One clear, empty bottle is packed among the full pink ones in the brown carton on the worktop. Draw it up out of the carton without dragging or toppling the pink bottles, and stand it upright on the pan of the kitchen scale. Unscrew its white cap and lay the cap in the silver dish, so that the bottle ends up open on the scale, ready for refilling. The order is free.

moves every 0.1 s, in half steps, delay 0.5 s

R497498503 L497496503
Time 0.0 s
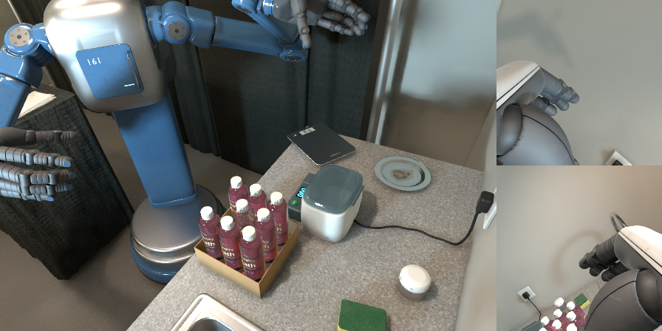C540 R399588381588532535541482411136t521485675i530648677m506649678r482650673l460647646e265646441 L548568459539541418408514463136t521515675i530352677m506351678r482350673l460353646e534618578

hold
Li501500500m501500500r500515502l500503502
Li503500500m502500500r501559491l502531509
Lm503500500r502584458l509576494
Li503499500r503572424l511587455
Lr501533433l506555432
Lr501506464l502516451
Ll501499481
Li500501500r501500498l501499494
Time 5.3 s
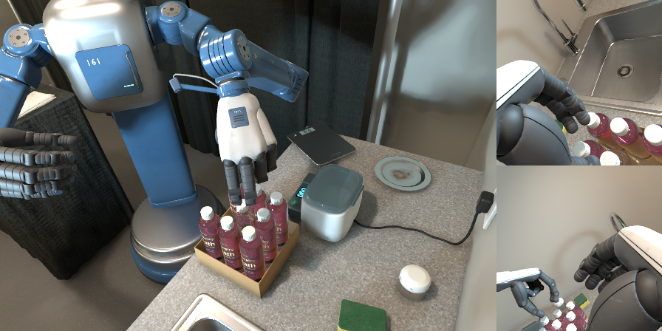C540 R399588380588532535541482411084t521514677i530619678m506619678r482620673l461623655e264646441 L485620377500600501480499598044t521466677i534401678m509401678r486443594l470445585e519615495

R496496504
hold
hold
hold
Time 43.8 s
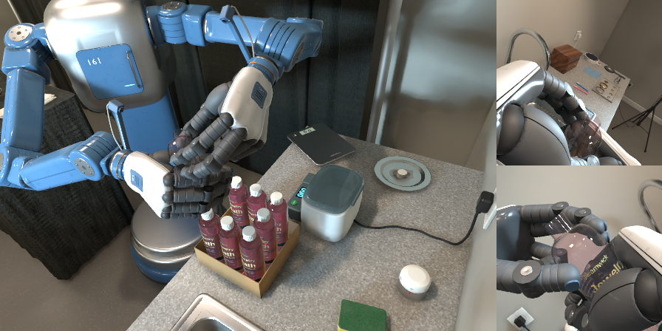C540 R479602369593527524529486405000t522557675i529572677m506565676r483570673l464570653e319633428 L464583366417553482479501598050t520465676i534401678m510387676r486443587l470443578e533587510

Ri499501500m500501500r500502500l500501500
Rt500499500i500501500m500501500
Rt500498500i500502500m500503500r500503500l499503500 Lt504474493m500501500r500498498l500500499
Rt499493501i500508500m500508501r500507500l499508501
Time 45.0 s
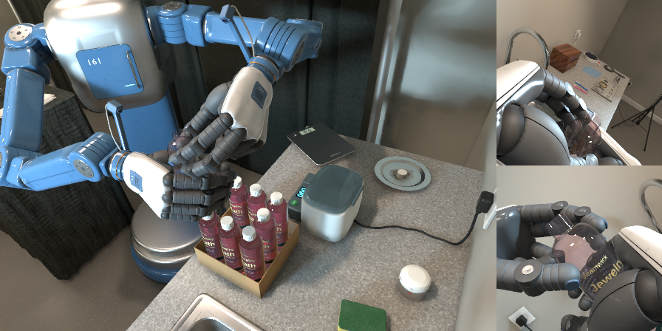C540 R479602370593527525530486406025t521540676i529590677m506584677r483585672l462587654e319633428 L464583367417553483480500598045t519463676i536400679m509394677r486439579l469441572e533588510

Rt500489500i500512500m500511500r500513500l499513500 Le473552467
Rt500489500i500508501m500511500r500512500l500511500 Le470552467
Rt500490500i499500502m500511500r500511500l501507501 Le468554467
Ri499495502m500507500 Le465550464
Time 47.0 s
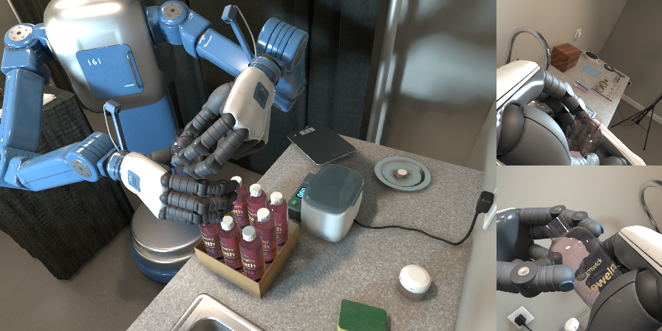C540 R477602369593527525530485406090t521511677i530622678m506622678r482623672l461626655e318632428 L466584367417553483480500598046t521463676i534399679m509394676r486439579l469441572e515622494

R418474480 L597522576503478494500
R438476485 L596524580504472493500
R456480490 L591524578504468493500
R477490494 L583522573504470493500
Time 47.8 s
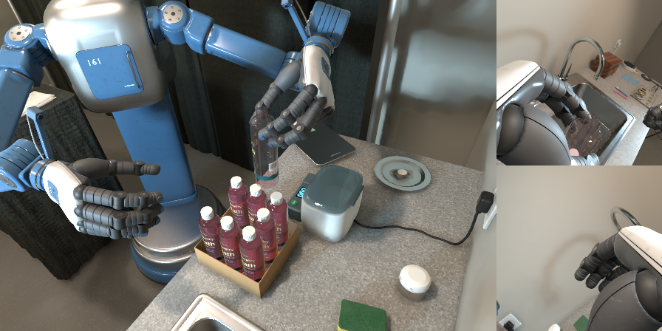C540 R445596359593527525529485406090t521511677i530622678m506622678r482623672l461626655e291630425 L503588389425557467459500591045t521463676i535399679m509394676r486439579l469441572e530622523

L550524577503476497500e449602500
L553528588503472497500t507474493i495526493e449596514
L553534599501468499500e456576544
L549534609501468499500e459562563
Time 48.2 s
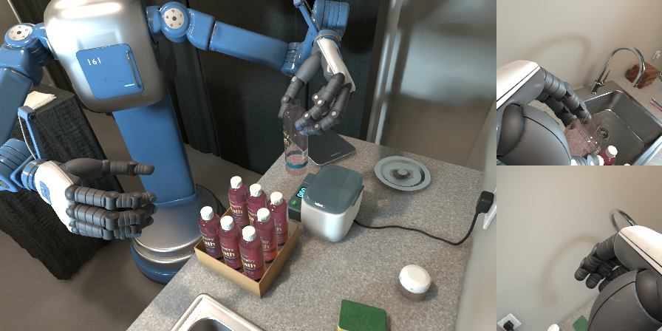C540 R443596358593527525530485406090t521511677i530622678m506622678r482623672l461626655e289629425 L519593402435560453442500581045t522463676i535399679m509394676r486439579l469441572e534621545

L540534615501468499500e453560566
L533536616501468501500
L528536616499468501500
L522536619499466501500
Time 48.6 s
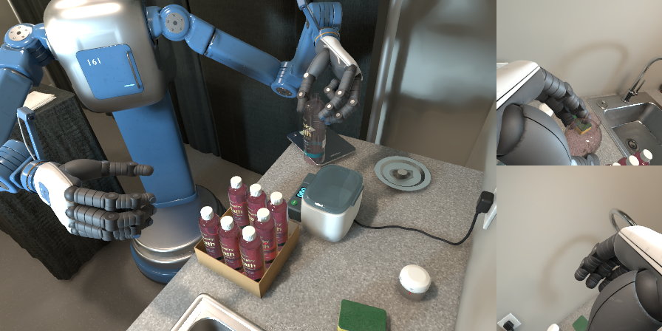C540 R443596358593527525530486406090t521511677i530622678m506622678r482623672l461626655e289629425 L532598418447560440426501567046t522463676i535399679m509394676r486439579l469441572e525642550

L518538620499466501500
R499496504 L516538622497468503500t504473493m500500501
L516544619496470504500
L516554613496474504500
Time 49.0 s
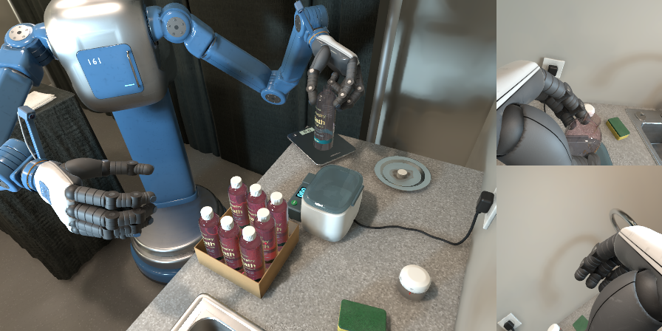C540 R443595359593527525530485406090t521511677i530622678m506622678r482623672l461626655e289629425 L542606441463559428411502546046t523463676i534399679m509394676r486439579l469441572e514657565

L515568601497480503500
L512582584497486503500t505475493i497524493
L508586562499492501500e402530549
L504582541499496501500t505476494e422518549
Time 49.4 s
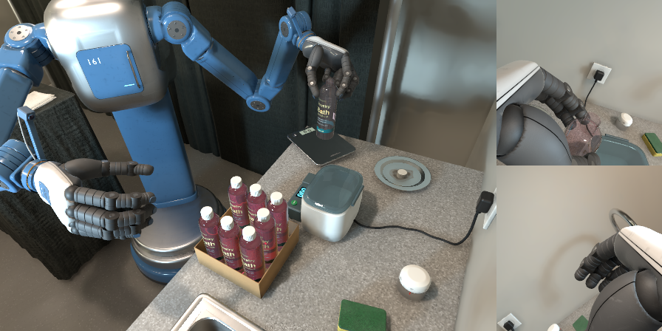C540 R443595359593527525530485406090t521511677i530622678m506622678r482623672l461626655e289629425 L547613466482556419403502523045t522463676i534399679m509394677r486439579l469441572e496671577

L501568524i497525493e442512532
L499554513
L497538506
L497530503
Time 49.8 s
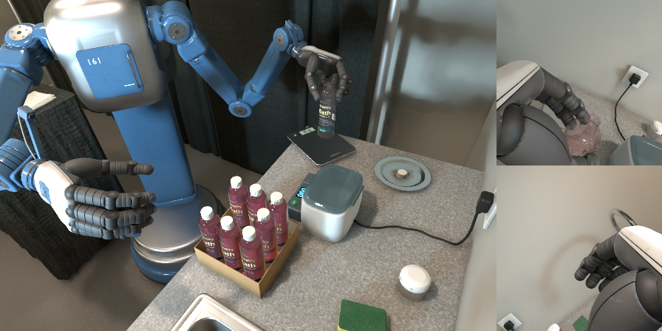C540 R443595359593527525530485406090t521511677i530622678m506622678r482623672l461626655e289629425 L552628485492553416400501510046t522463676i534399679m509394677r486439579l469441572e474682587

L497522503
R497498503
Lt502475493i496523494
hold
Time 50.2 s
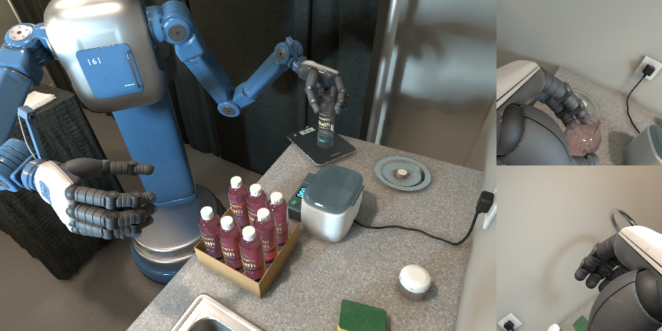C540 R443595359593527525530485406090t521511677i530622678m506622678r482623672l461626655e289629425 L552642489492553415400500509046t522463676i534399679m509394677r486439579l469441572e460685594

Lt501476493i496524493
L499510501t500475493i495527492
Lt500480495i496521495
L499504501t500493499i498508499
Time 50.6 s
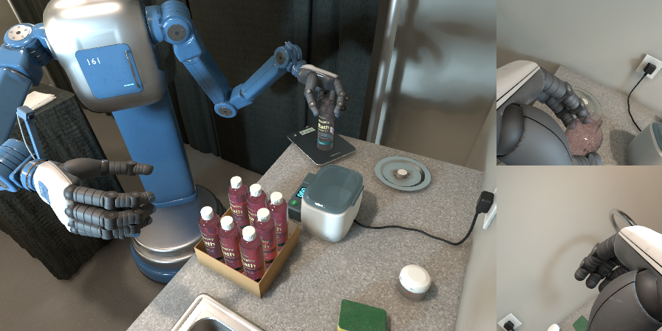C540 R443595359593527525530485406090t521511677i530622678m506622678r482623672l461626655e289629425 L552644489493552415400501509046t525463676i535399679m509394677r486439579l469441572e456686595

L499500501t500501500i500500501m500499500
L499500501i500499500
L499498501t500501500m500499500
Li500499499m500498500
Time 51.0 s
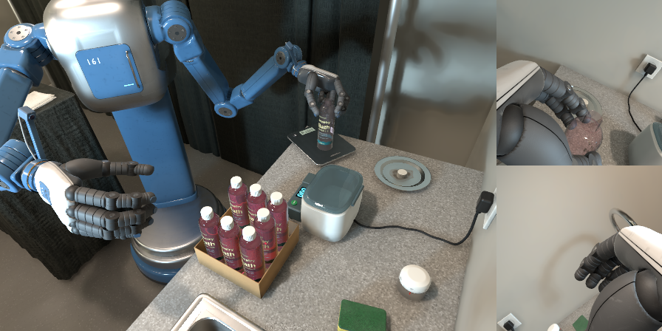C540 R443596359593527525530485406090t521511677i530622678m506622678r482623672l461626655e289629425 L552644489493552415400501509046t525463676i536398679m509393677r486439579l469441572e456686595

Lt500502500i500497500m500497500
Lt499509500i499493499m500493500r500501502l500501502
Lt498513500i499491499m500491500r500505505l502504504
Lt497515500i498490499m500489500r500503509l501501506
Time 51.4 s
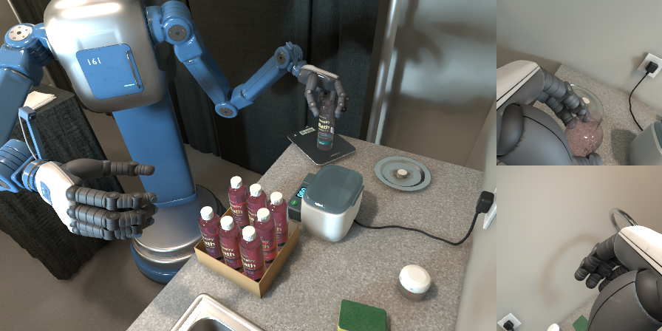C540 R444596359593527525530485406090t521511677i530622678m506622678r482623672l461626655e289629425 L553645489493553415400500509049t525465676i536396679m509393677r486439579l469441572e457686595

Lt498513500i499491500m500489500r500501506l501501504
Lt498512500i499491500m500489500r500500504l501501508
L497496503m500494500r500499505
L497492514
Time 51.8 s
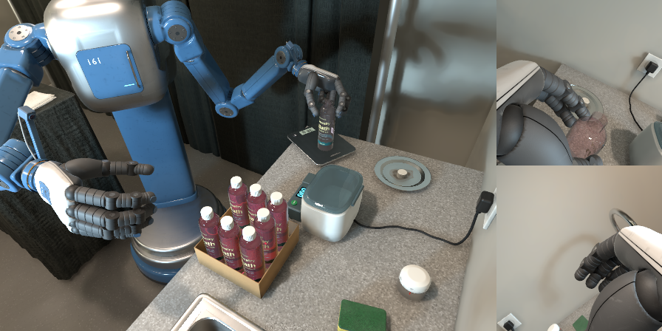C540 R443595359593527525530485406090t521511677i530622678m506622678r482623672l461626655e289629425 L552644489493553415400500509059t524470676i535392678m509387677r486440580l468441573e457686595

L500488528m500501500r500500503l500500502
L501484544m500502500r500501502l500500501
L501478552m500503500r500501502
L501466564m500503500
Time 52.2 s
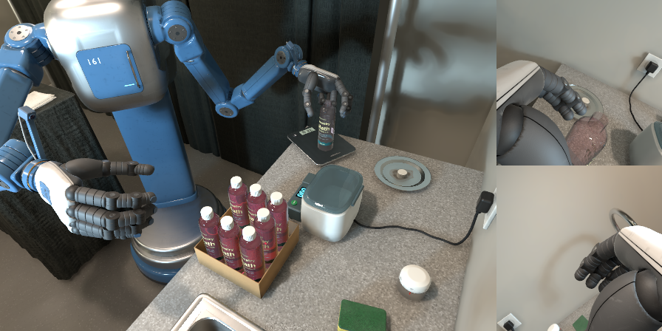C540 R443596359593527525530485406090t521511677i530622678m506622678r482623672l461626655e289629425 L553644489493553415400500509088t522486676i534380678m509374677r486443588l470444581e457686595

L502452568m500503500
L502444562
L503444551
L501454538
